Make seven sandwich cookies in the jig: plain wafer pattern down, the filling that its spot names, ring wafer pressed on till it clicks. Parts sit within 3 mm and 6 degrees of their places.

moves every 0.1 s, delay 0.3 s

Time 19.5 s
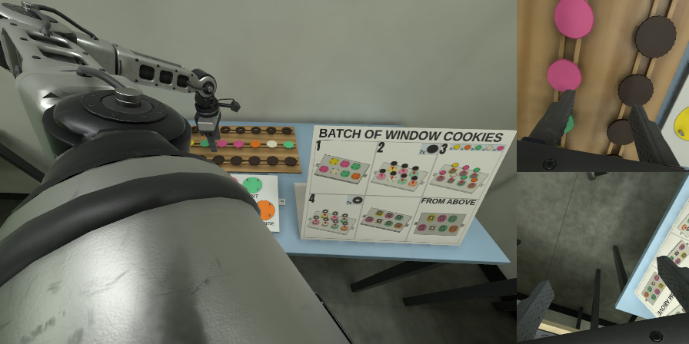C551 R577526235500600500446500584110e603504176 L465609375500600500497500400058e418520330 E557550

L519510489
L509506494
L503502498
hold
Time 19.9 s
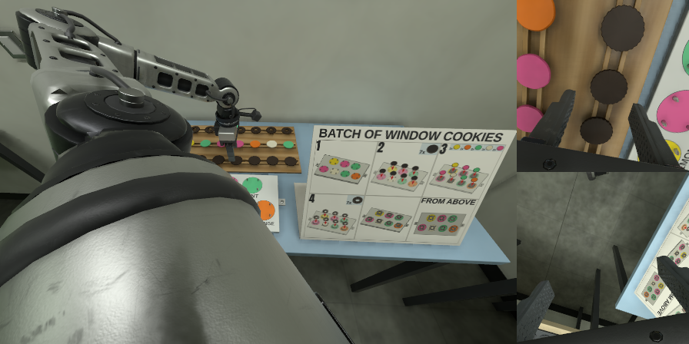C551 R577526235500600500446500584110e603504176 L479612366499600500496500400058e423522335 E557550

hold
hold
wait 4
L499506501
L499512501
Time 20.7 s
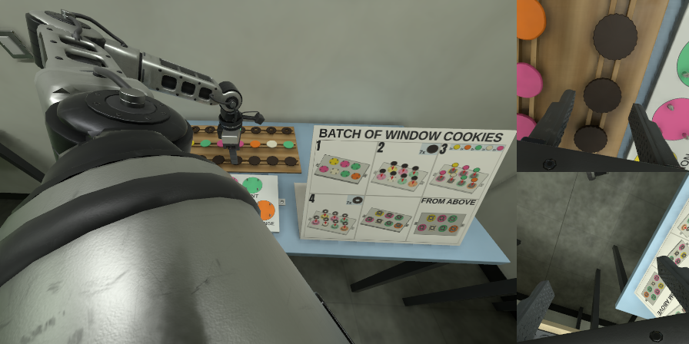C551 R577526235500600500446500584110e603504176 L481613365500600500496500400058e425523336 E557550

L500513500
L500510500
L500506500
L500504500
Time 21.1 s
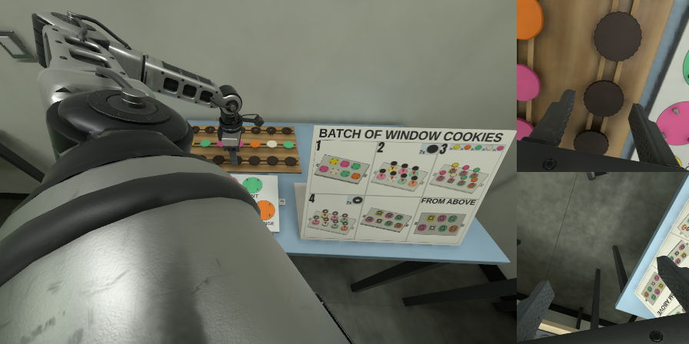C551 R577526235500600500446500584110e603504176 L481616365500600500496500400058e425524337 E557550

hold
hold
L500500499500500500480
hold
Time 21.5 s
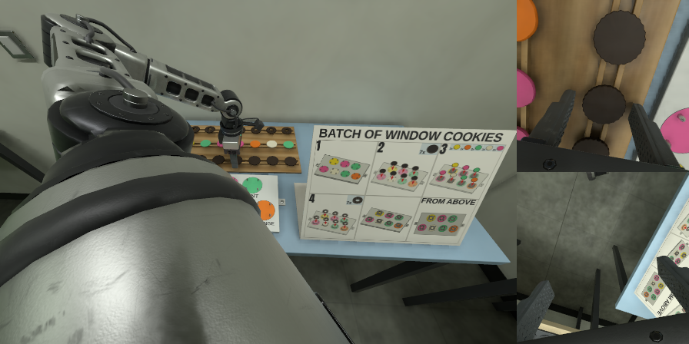C551 R577526235500600500446500584110e603504176 L481619365500600500496500400058e427525338 E557550

L500500500
hold
hold
hold
